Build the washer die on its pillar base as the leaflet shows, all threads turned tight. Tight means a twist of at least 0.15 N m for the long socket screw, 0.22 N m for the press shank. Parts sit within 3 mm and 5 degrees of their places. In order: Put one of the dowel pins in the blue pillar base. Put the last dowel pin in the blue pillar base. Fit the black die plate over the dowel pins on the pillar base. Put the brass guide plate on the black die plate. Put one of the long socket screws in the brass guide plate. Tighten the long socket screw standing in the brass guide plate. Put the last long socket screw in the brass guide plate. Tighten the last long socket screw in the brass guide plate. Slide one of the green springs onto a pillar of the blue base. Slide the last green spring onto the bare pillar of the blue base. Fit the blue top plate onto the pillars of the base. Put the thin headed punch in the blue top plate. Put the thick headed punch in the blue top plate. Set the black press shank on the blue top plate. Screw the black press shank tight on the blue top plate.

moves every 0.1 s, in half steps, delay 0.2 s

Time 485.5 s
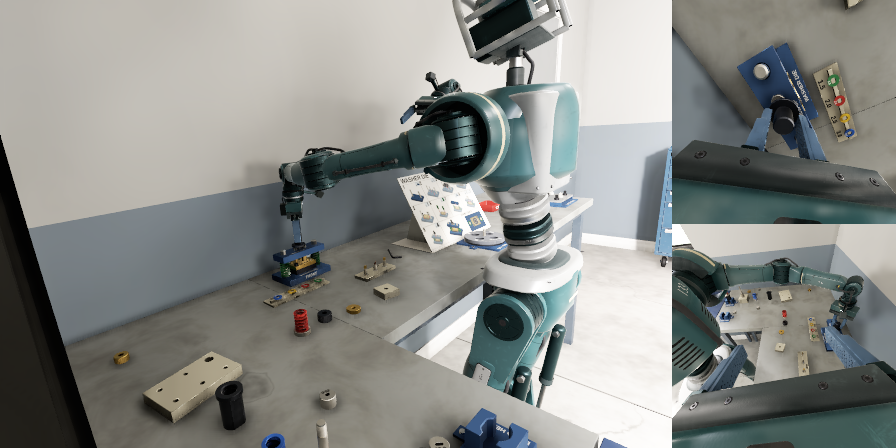C514 R563500551438544435424489564110e635540589 L461585542500600500525500403034e487522472

L500500500500386500500
L500500500500386500500e502512500
L500500500500386500500
L500502500500386500500
L500500502500386500500
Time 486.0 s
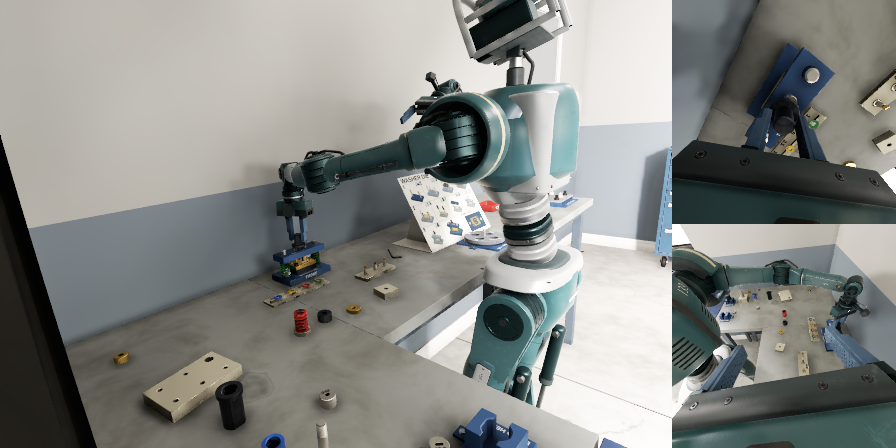C514 R563500551438544435424489564110e635540589 L461585542500600500598499478034e487524472

L500500500500388500500
L500500500500386500500
L500500500500386500500
L500500500500388500500
L500500500498386500500
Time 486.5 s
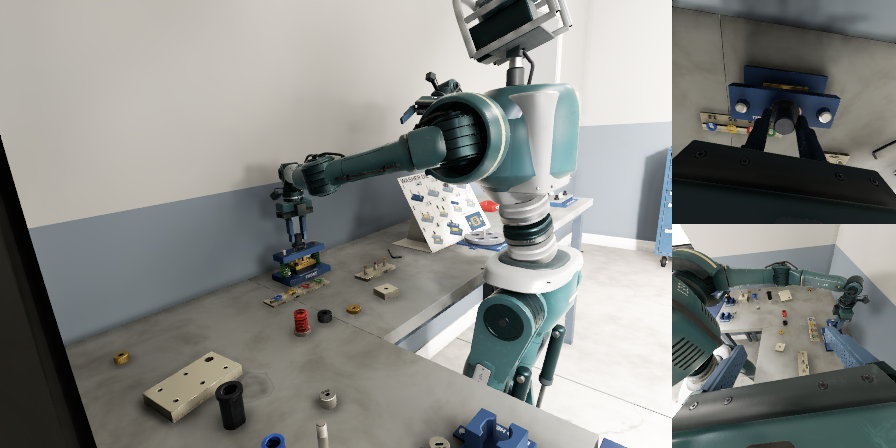C514 R563500551438544435424489564110e635540589 L461585542500600500565500576034e488526472

L500500498498386500500
L500500500500386500500
L500500500500388500500
L500500500500386500500
L500500500500386500500
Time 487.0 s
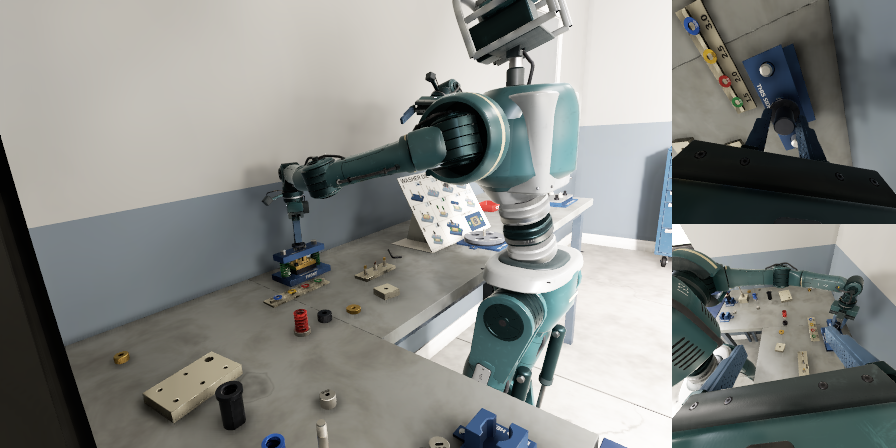C514 R563500551438544435424489564110e635540589 L461585542501600500463500593034e488527472

L500500500498386500500
L500502500498388500500
L500500500500402500500
L500500500500420500466
L500500500500454500500
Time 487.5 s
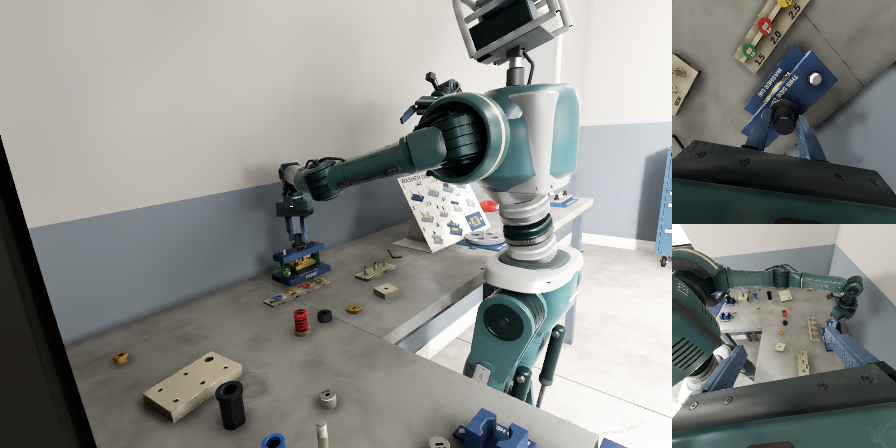C514 R563500551438544435424489564110e635540589 L461585542500600500401500515034e488528472

L500500500500484500500
hold
L500500500500506500500
L500500500500536500500
L500500500500568500500
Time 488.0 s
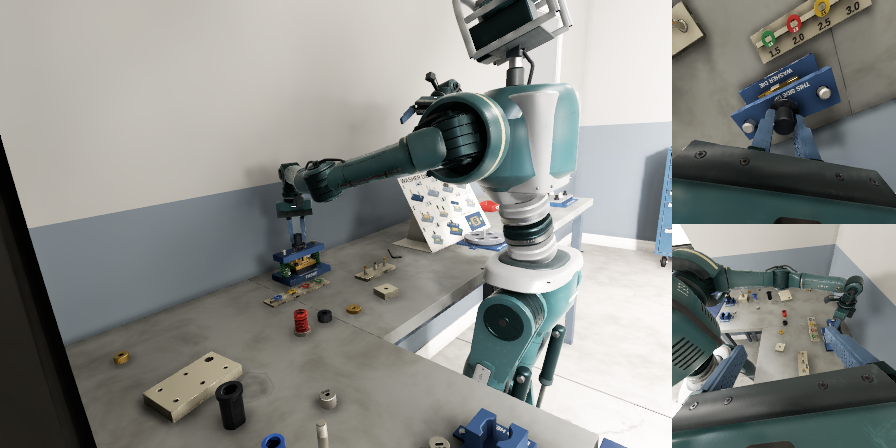C514 R563500551438544435424489564110e635540589 L461585542500600500400500495025e489529472

L500500500500590500500
L500500500500606500500
L500500500500612500500
L500500500500614500500
L500500500500614500500
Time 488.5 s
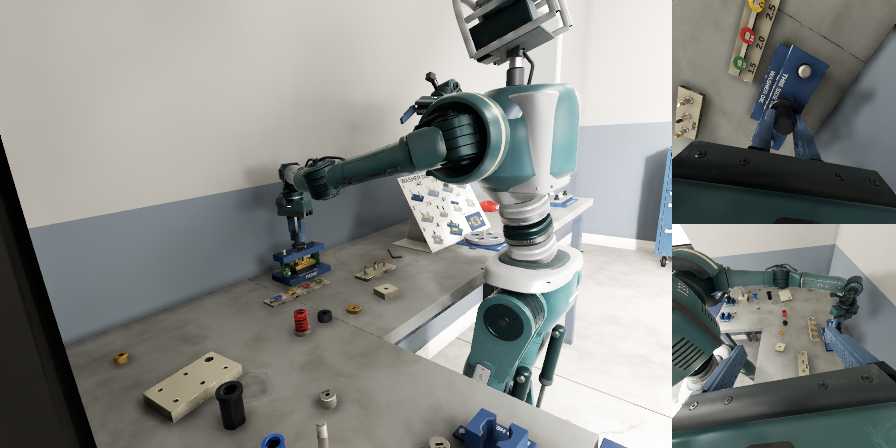C514 R563500551438544435424489564110e635540589 L461585542500600499432501573025e488527472

L500500500500614500500
L500500500500614500500
L500500500500614500500
L500500500500614498500
L500500500500614498500
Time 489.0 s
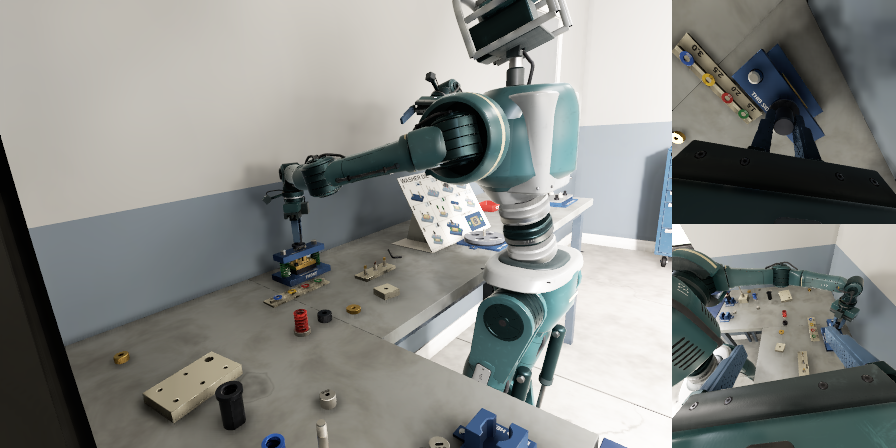C514 R563500551438544435424489564110e635540589 L461585542500600499533501594025e488526472

L500500500500614500500
L500500500500614500500
L500500500500614498500
L500500500500614498500
L500500500500612500500
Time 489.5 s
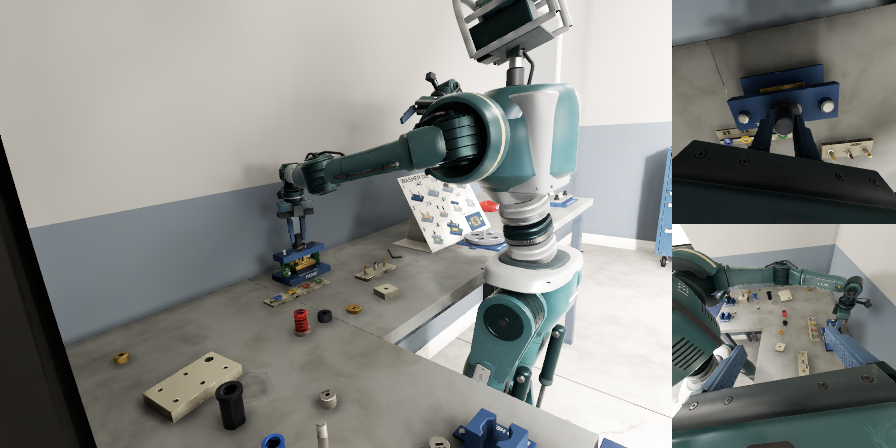C514 R563500551438544435424489564110e635540589 L461585542500600500599500514025e487524472

L500500500500614500500
L500500500500614500500
L500500500500614500500
L500500500500616500500
L500500500500612500500
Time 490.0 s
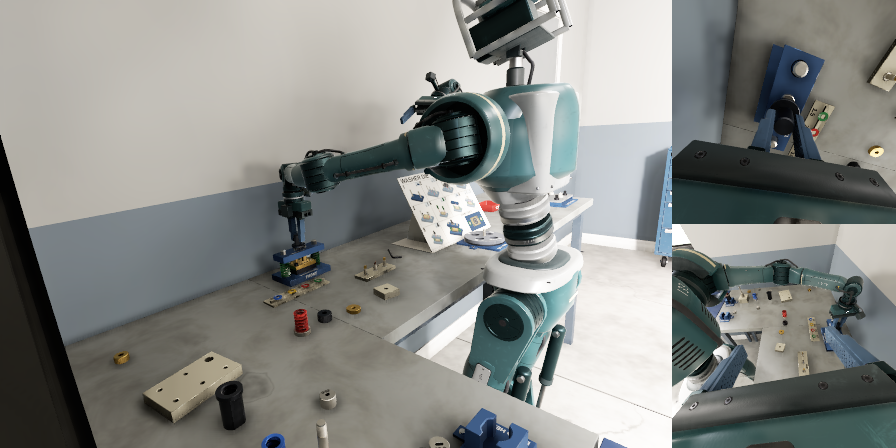C514 R563500551438544435424489564110e635540589 L461585542500600500558500419025e487523472

L500500500500612500500
L500500500500614500500
L500500500500614500500
L500500500500612500500
L500500500500600500500
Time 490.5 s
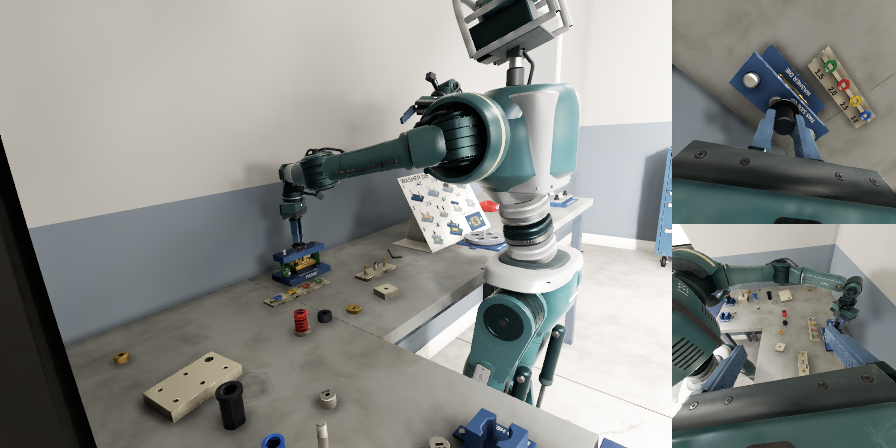C514 R563500551438544435424489564110e635540589 L461585542500600500456500410025e487522472

L500500500500582500500
L500500500500546500500
L500500500500514500500
hold
hold
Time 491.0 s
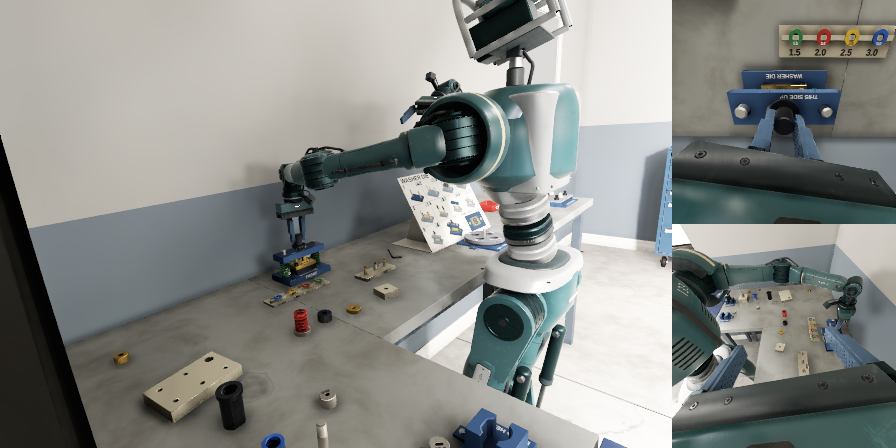C514 R563500551438544435424489564110e635540589 L461585542500600500413500451025e487522472

L500500500500500500510
L500500500500500500509
hold
hold
L500500500500482500500
L500500500500450500500
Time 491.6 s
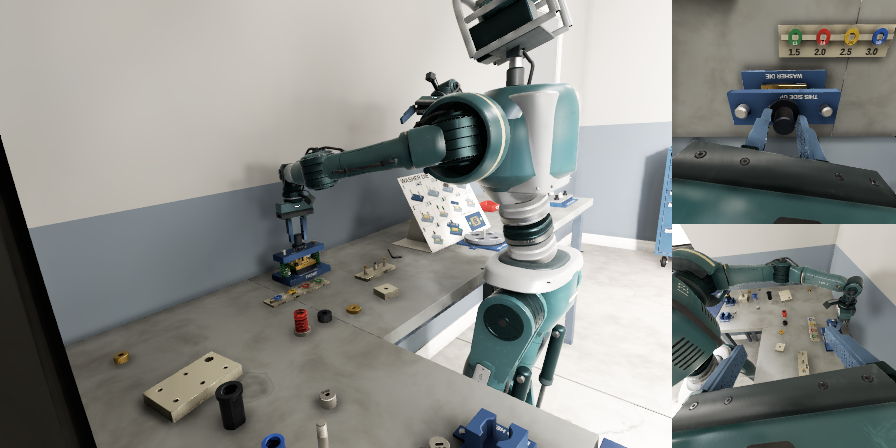C514 R563500551438544435424489564110e635540589 L461585542500600500413500451034e487522472

L500500500500420500500
L500500500500400500500
L500500500498390500500
L500500500498388500500
L500500500500388500500
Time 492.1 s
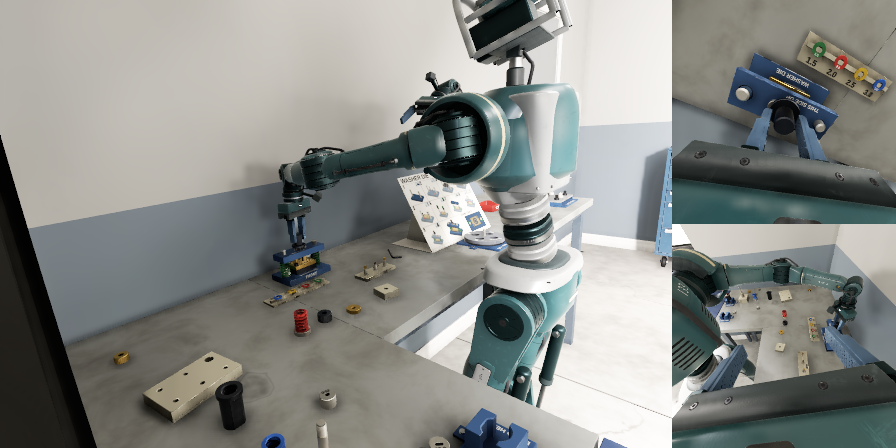C514 R563500551438544435424489564110e635540589 L461585542500600500462500407034e487522472

L500500500500388500500
L500500500500386500500
L500500500500388502500
L500500500500386502500
L500500500500384500500
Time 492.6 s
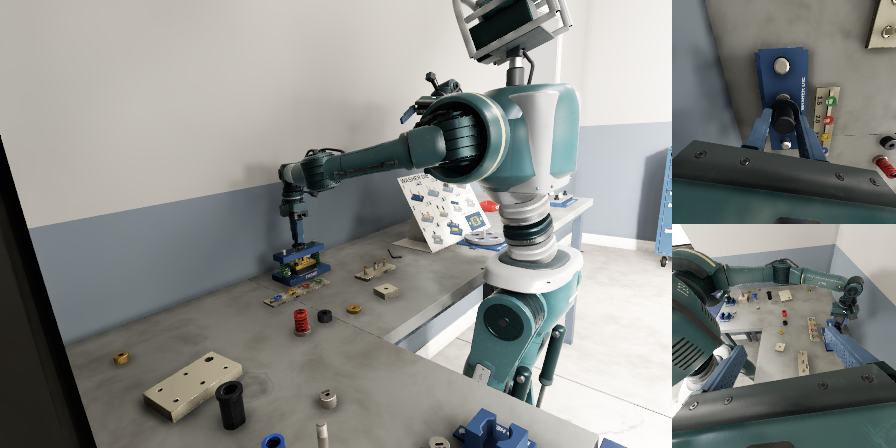C514 R563500551438544435424489564110e635540589 L461585542501600499563499423034e487523472

L500500500500386500500
L500500500500388500500e502510498
L500500500500386500500
L500500500500386500500
L500500500500386500500
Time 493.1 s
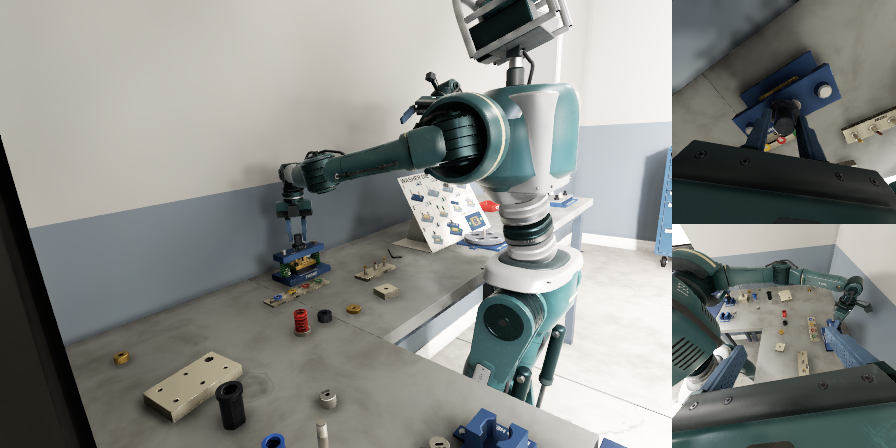C514 R563500551438544435424489564110e635540589 L461585542501600500598500520034e488525472

L500500500500388502500
L500500500500386502500
L500500500500386500500
L500500498500386498500
L500500500500386500500
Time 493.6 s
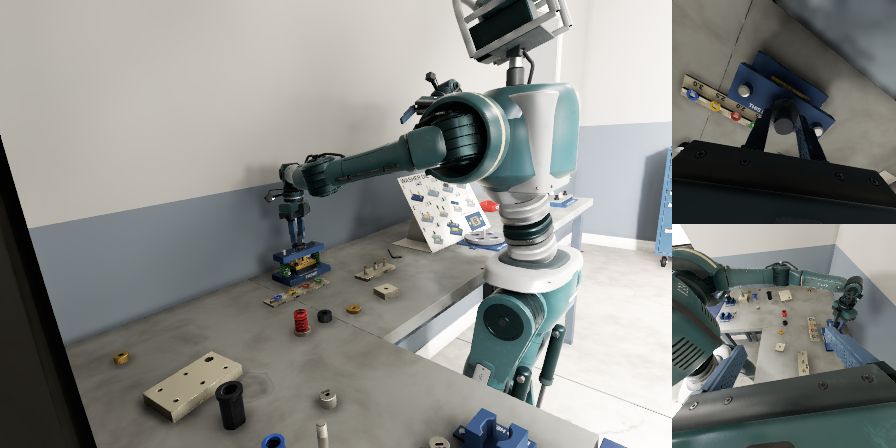C514 R563500551438544435424489564110e635540589 L461585542500600500527500596034e488526472

L500500500500386500500
L502500500500386500500
L500500500498388500500
L500500500500386500500
L500500500500394500500
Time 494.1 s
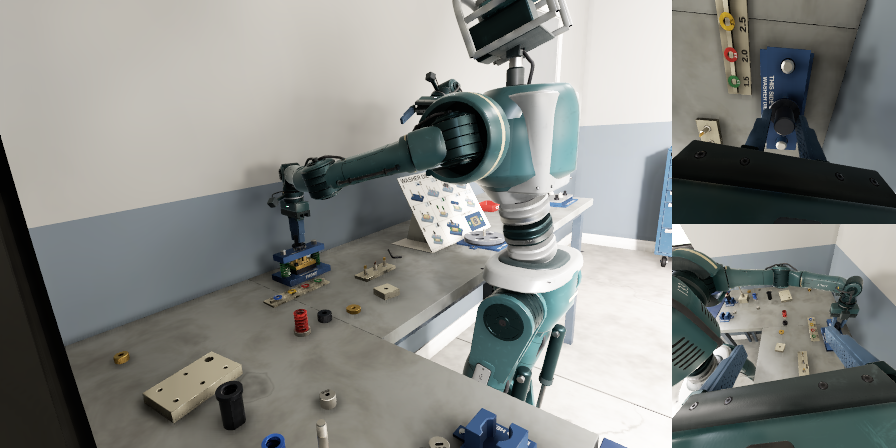C514 R563500551438544435424489564110e635540589 L461585542500600500427500569034e488527472

L498500498500408500500
L500500500500436500466
L500500500500470500500
hold
hold
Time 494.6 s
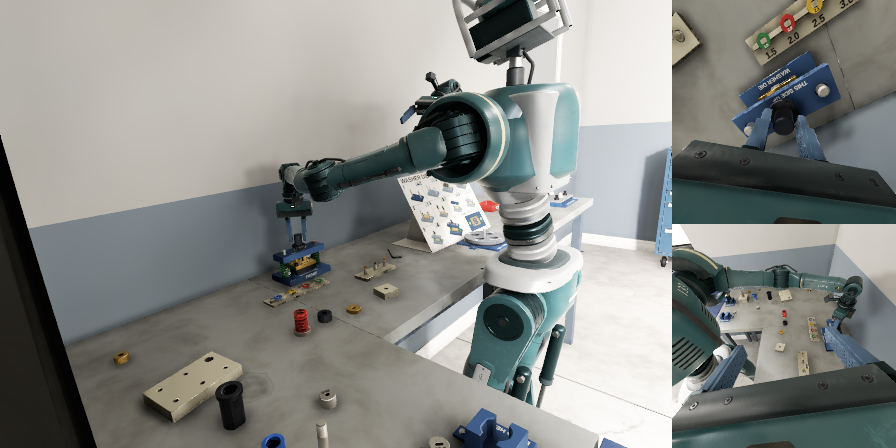C514 R563500551438544435424489564110e635540589 L461585542500600500400500495026e488529472

L500500500500518500500
L500500500500550500500
L500500500500580500500
L500500500500602500500
L500500500500610500500
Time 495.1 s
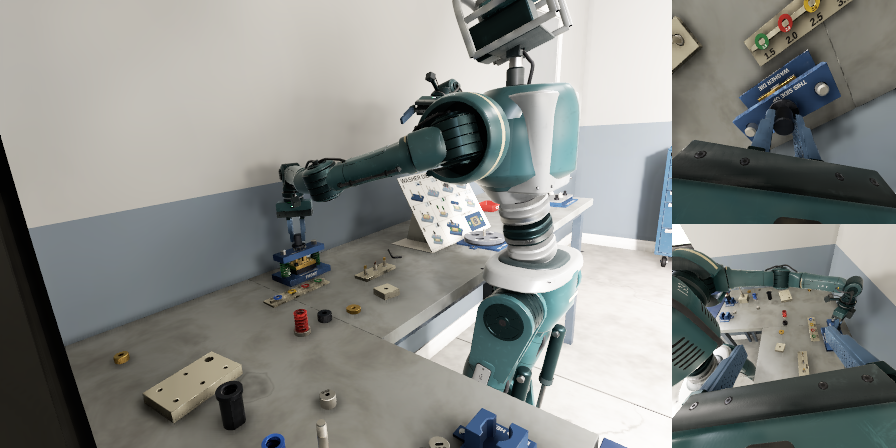C514 R563500551438544435424489564110e635540589 L461585542500600500402500520025e488528472

L500500500500614500500
L502500500500614500500
L502500500500614500500
L502500500500614500500
L502500500500616500500
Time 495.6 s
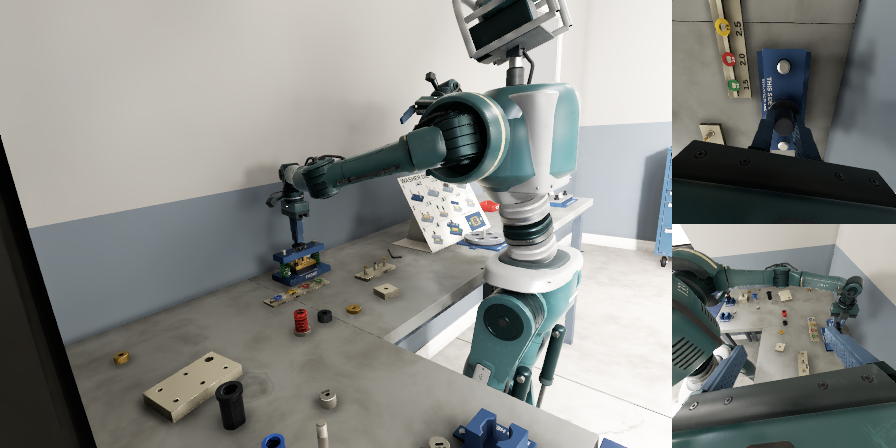C514 R563500551438544435424489564110e635540589 L461585542500600500469500595025e488526472

L502500500500614500500
L502500500500614500500
L502500500498614500500
L500500498498612500500
L500500498500614500500
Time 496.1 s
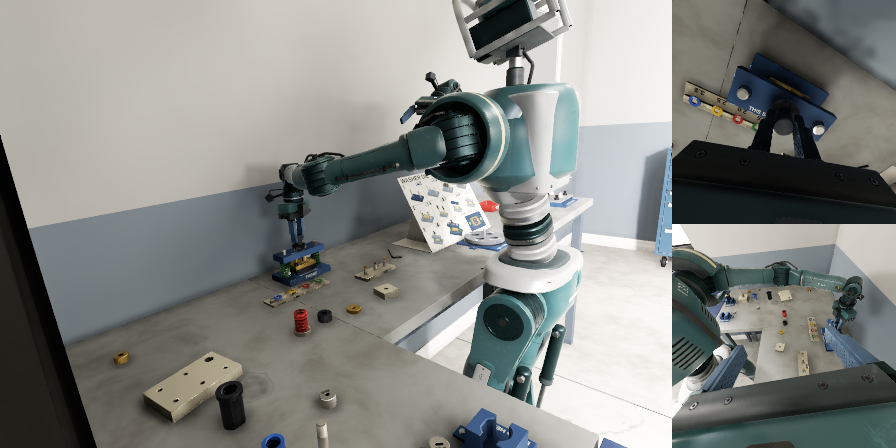C514 R563500551438544435424489564110e635540589 L461585542500600500570500571025e487525472

L500500498500614500500
L500500498500614500500
L500500498500612500500
L500500498500612500500
L500500500500614500500
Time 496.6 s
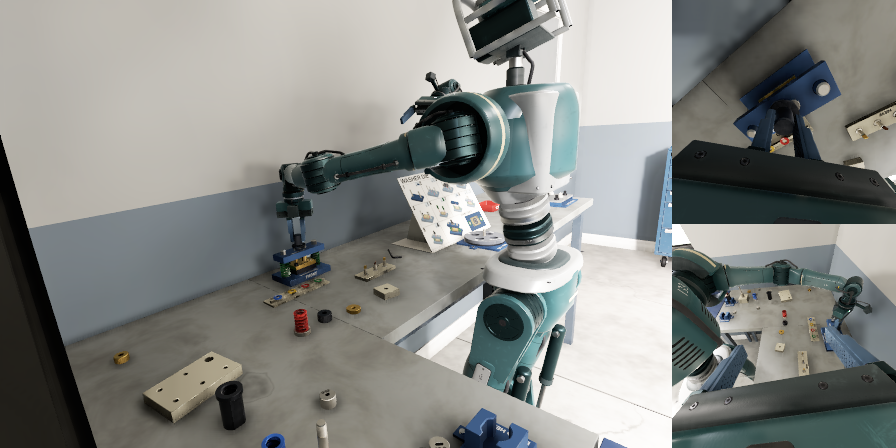C514 R563500551438544435424489564110e635540589 L461585542500600500596500471025e487524472

L500500500500614500500
L498500500500612500500
L498500500500616500500
L498500500500616500500
L498500500500612500500
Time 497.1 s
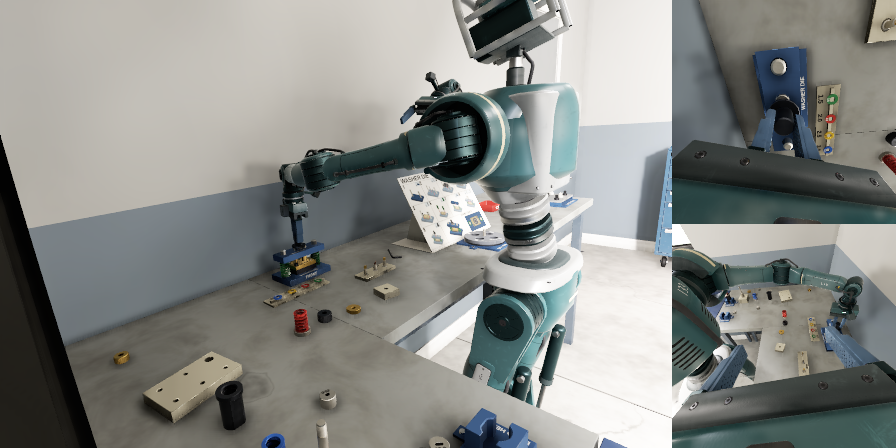C514 R563500551438544435424489564110e635540589 L462585542500600500519500402025e487523472

L500500500500614500500
L500500500500608500500
L500500500500592500500
L500500500500564500500
L500500500500528500500
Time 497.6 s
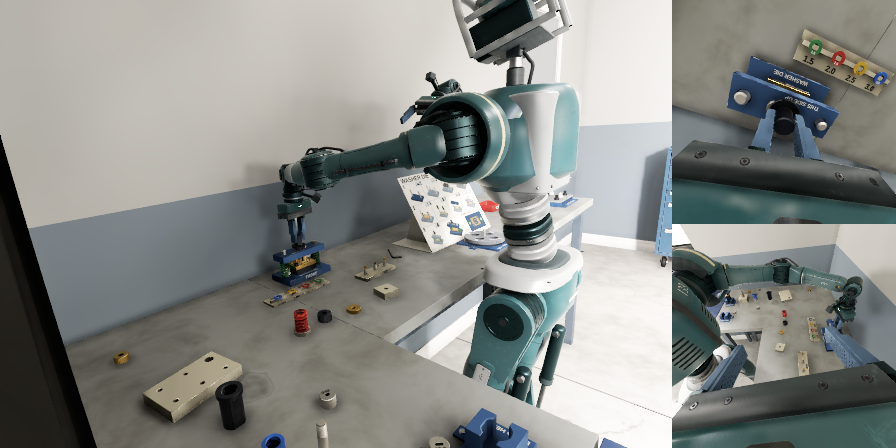C514 R563500551438544435424489564110e635540589 L461585542500600500425500434025e487522472

L500500502500506500500
hold
hold
L500500500500500500510
L500500500500500500509
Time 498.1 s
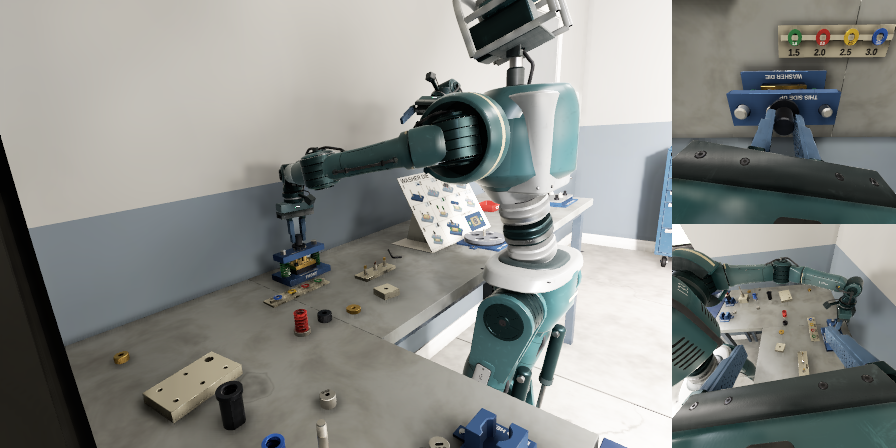C514 R563500551438544435424489564110e635540589 L461585542500600500413500451025e487522472

hold
hold
L500500500500482500500
L500500500500448500500
L500500500500418500500
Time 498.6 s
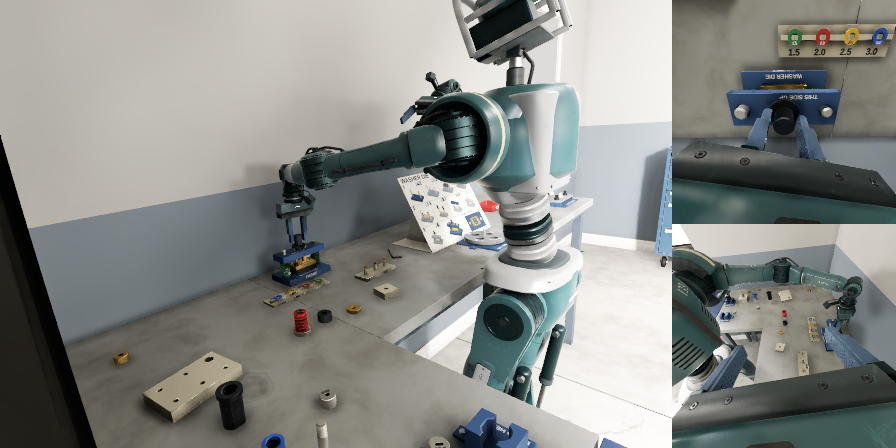C514 R563500551438544435424489564110e635540589 L461585542500600500414500449034e487522472

L500500500500400500500
L500500500500388500500
L500502500500384500500
L500500500500384500500
L500500500500384500500
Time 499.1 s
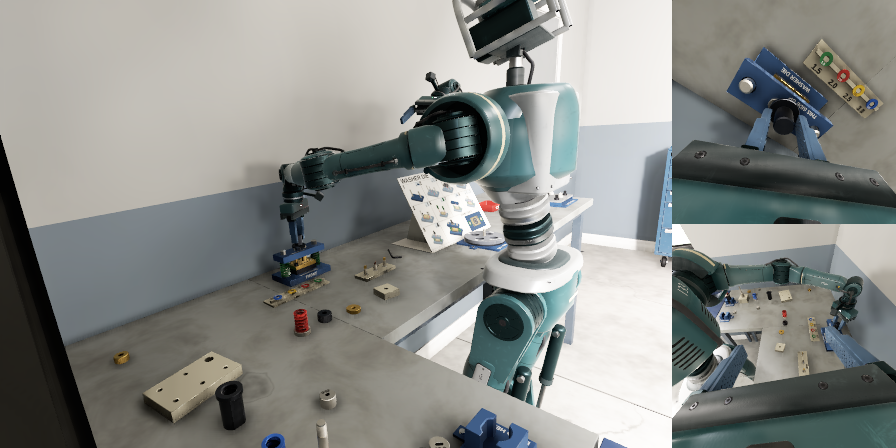C514 R563500551438544435424489564110e635540589 L461585542500600500484500401034e487522472

L500500500500384500500
L500500500500386500500
L500500500500384500500
L500500500500386500500
L500500500500384500500e502512500
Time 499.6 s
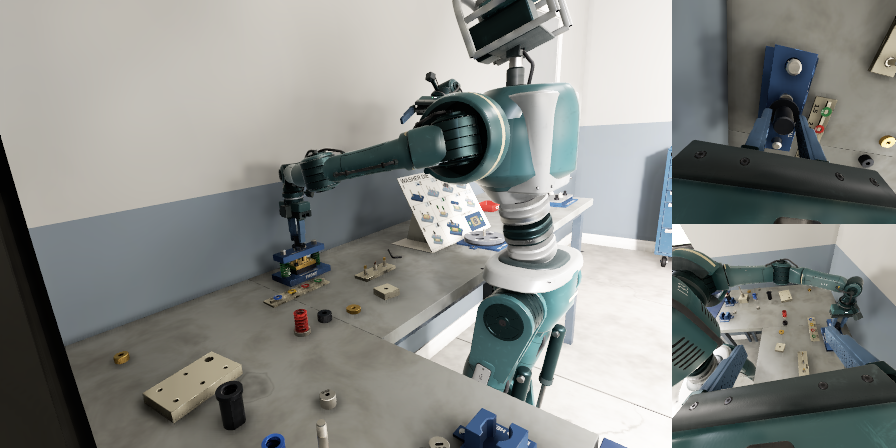C514 R563500551438544435424489564110e635540589 L461585542500600500581500441034e487523472

L500500500500384500500
L500500500500384500500
L500500500500384500500
L500500500498386500500
L500500500498386500500
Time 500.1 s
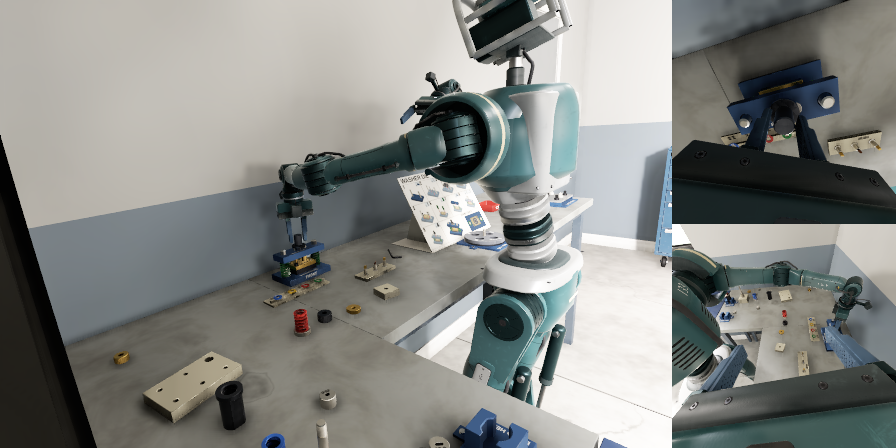C514 R563500551438544435424489564110e635540589 L461585542501600500589499546034e488525472

L500500500500394502500
L500500500500408502500
L500500500500434500466
L500500500500468500500
hold
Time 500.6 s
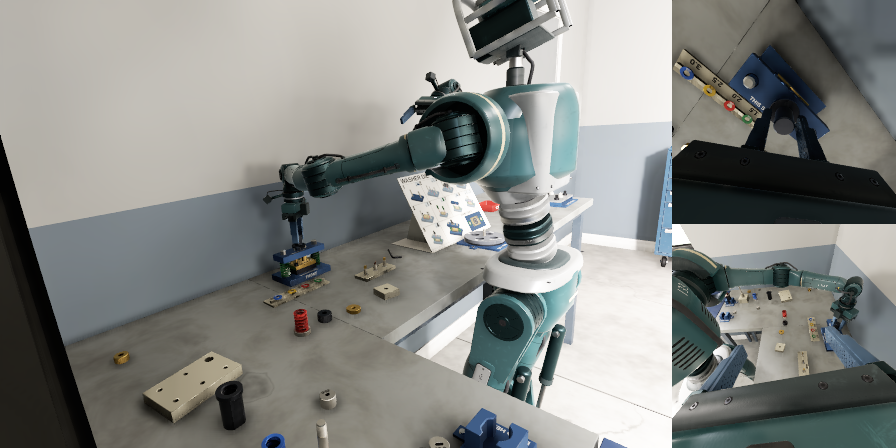C514 R563500551438544435424489564110e635540589 L461585542500600500512500599034e488526472

hold
hold
hold
L500500500500520500500
L500500500500552500500
L500500500500580500500
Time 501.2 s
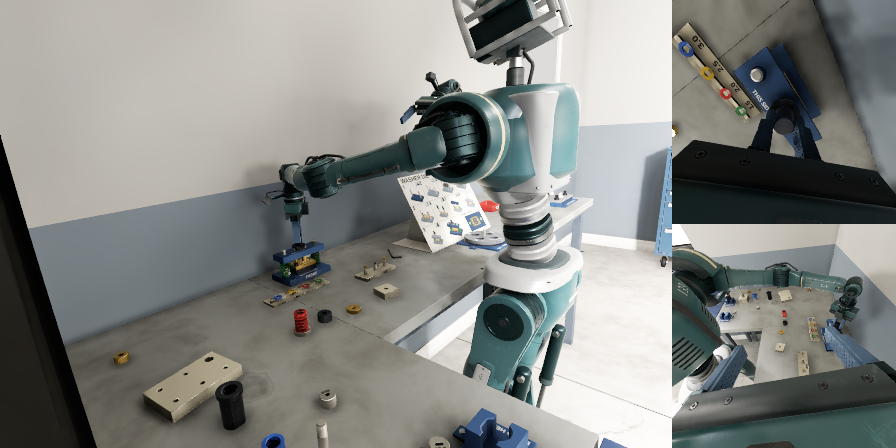C514 R563500551438544435424489564110e635540589 L461585542500600500506500600025e488526472

L500500500500598500500
L500500500500608500500
L500500500500614500500
L500500500500612500500
L500500500500612500500
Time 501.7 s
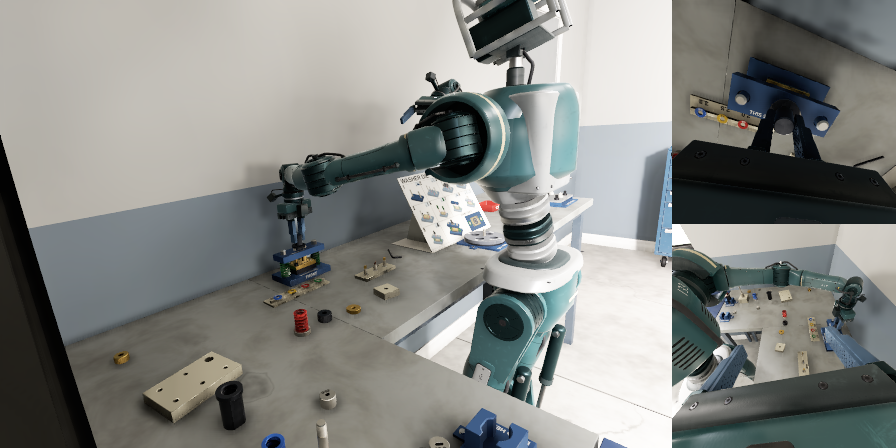C514 R563500551438544435424489564110e635540589 L461585542500600500580500560025e488525472

L500500500500612500500
L500500500500614500500
L500500500500614500500
L500500500500614500500
L500500500500614500500
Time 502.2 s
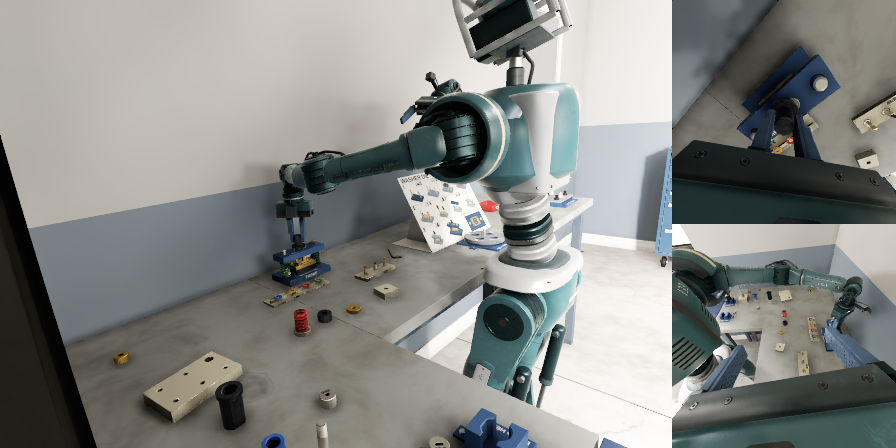C514 R563500551438544435424489564110e635540589 L461586542500600500591500459025e487524472

L500500500500614500500
L500500500500608500500
L502500500500594500500
L502500500500566500500
L502500500500532500500
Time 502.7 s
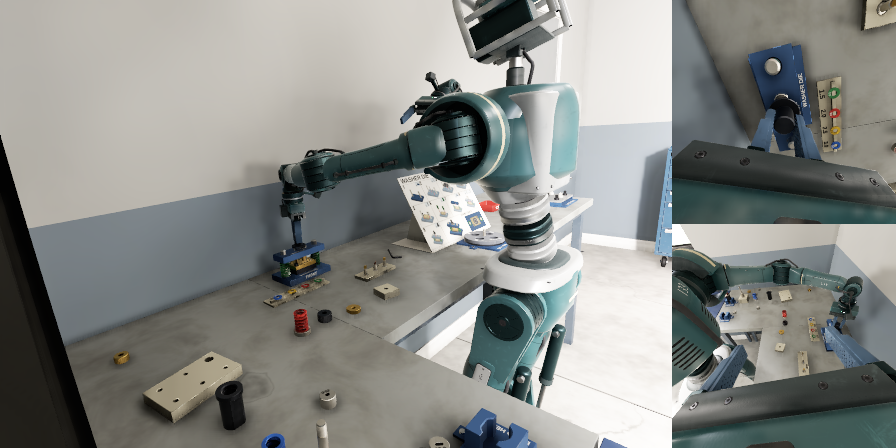C514 R563500551438544435424489564110e635540589 L461586542500600500512500401026e487523472

hold
hold
L500500500500548500500
L500500500500586500500
L500500500500562500500
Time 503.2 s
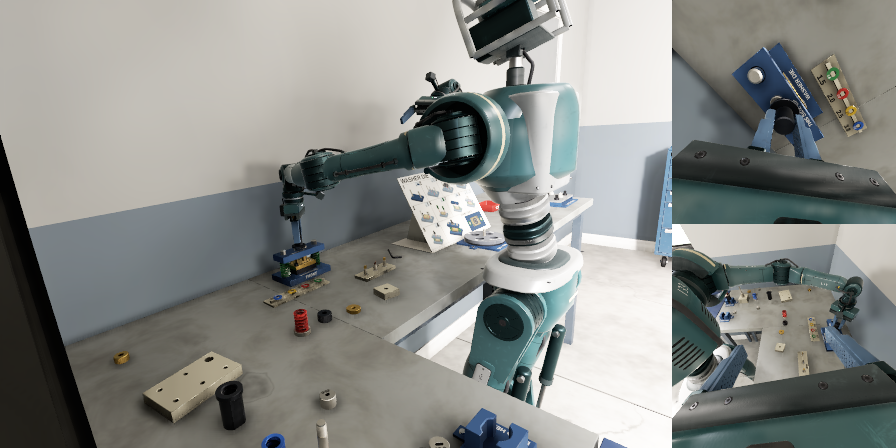C514 R563500551438544435424489564110e635540589 L461586542500600500486500401026e487523472

L500500500
hold
L500500500500502500500
hold
L498500498
L498500498500502500510
L497500495500502500509
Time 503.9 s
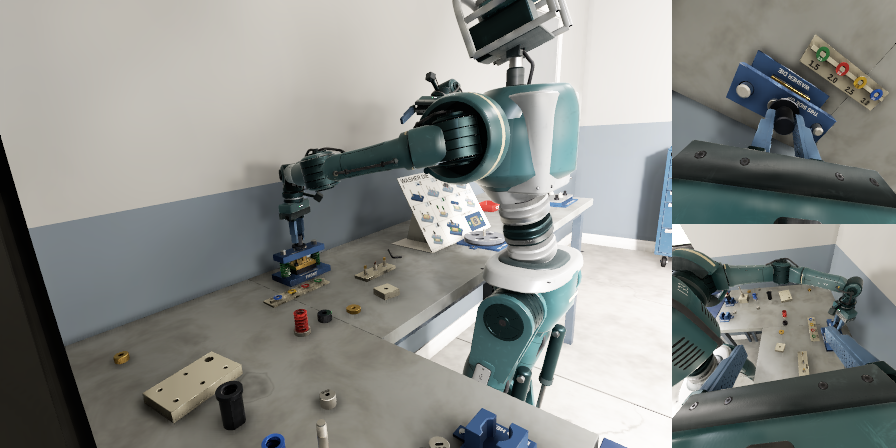C514 R563500551438544435424489564110e635540589 L461586542500600500452500412025e487522472

L498500498
hold
hold
hold
hold
L500490500
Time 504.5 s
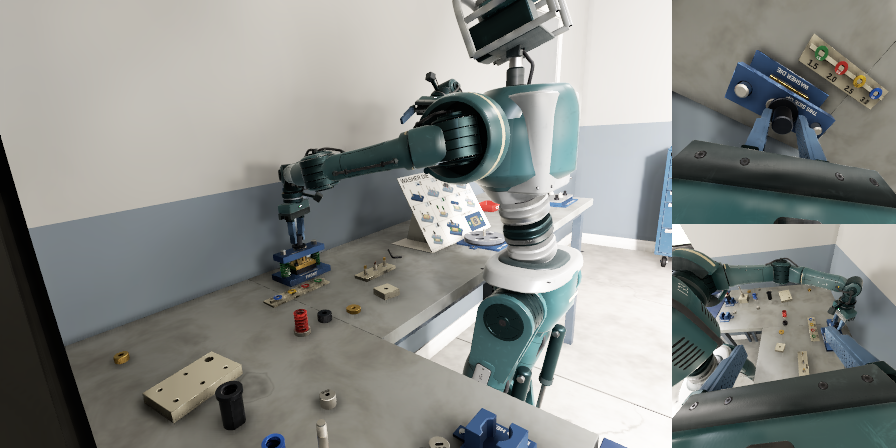C514 R563500551438544435424489564110e635540589 L461586542500600500451500413034e487522471

L500480500
L500470500
L503464496502496500500
L514450486509482505500
L528442472517466510536
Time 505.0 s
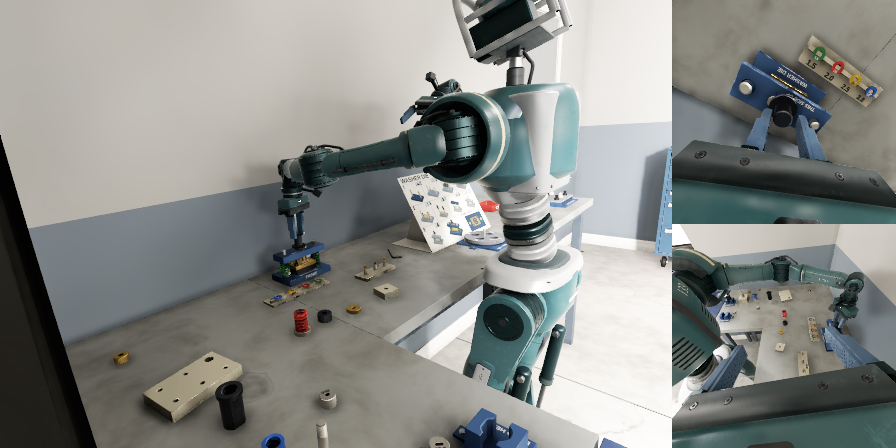C514 R563500551438544435424489564110e635540589 L461579541500600500452500412034e486520470

L539452457524452516500
L545466452528444516500
L550470451533442513500
L552470449539440510500
L547474452535448507500
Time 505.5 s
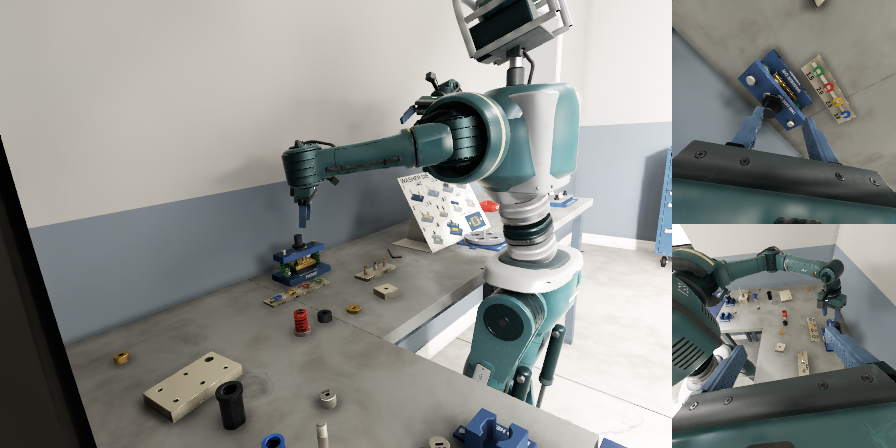C514 R563500551439544435424489564110e635540589 L472567530482596520494519402064e479517444

L535480465526462504500
L521488481516476502500
L509496493506490501500
hold
hold
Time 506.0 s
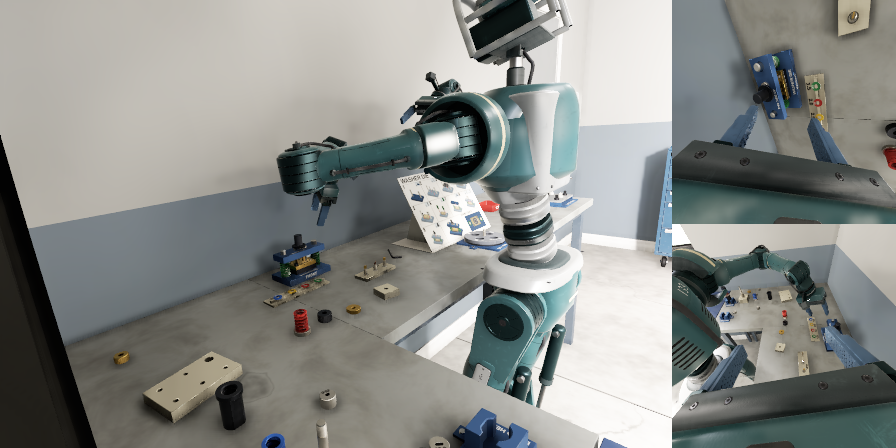C514 R563500551438544435424489564110e635540589 L480562522469589533523540411070e480517430

hold
hold
hold
hold
hold
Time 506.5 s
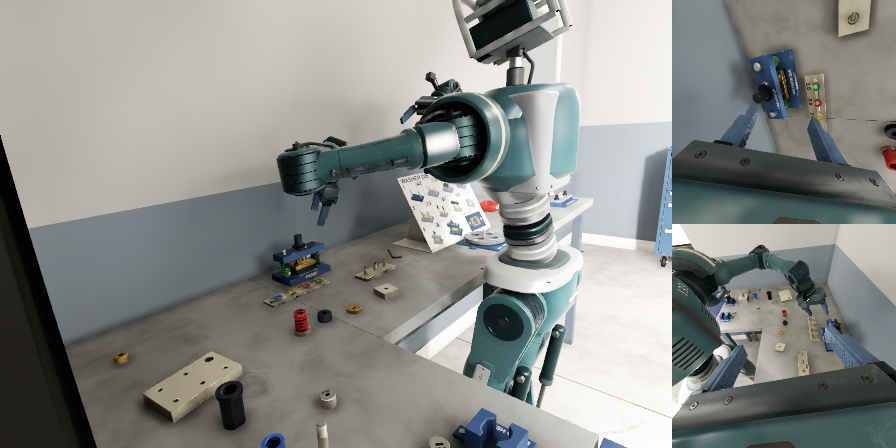C514 R563500551438544435424489564110e635540589 L480562522469589533523540411070e480517431

hold
hold
hold
hold
hold
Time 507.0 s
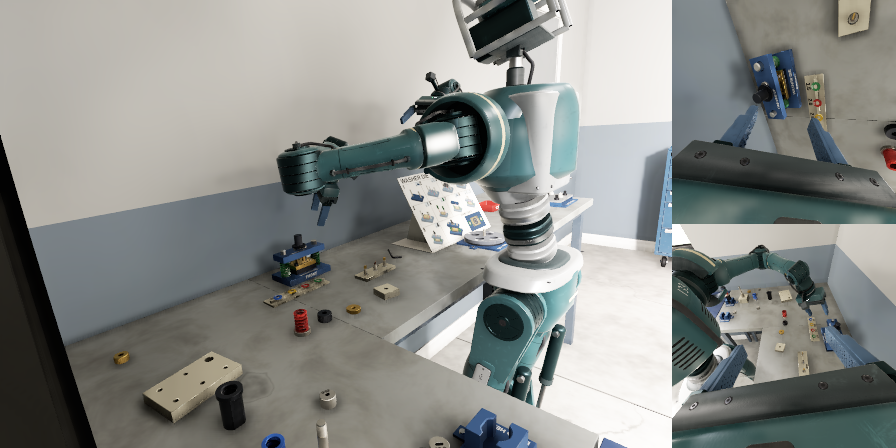C514 R563500551438544435424489564110e635540589 L480562522469589533523540411070e480517431

done
